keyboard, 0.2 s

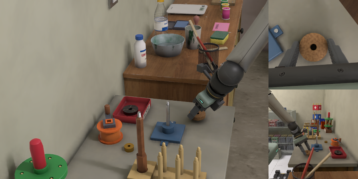R 178 729 1176, -38 84 40, 73 0 69, 56. Camera 1518, -3 47 88, 100 5 0

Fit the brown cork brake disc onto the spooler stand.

> a3 r33 s2 q2 x5
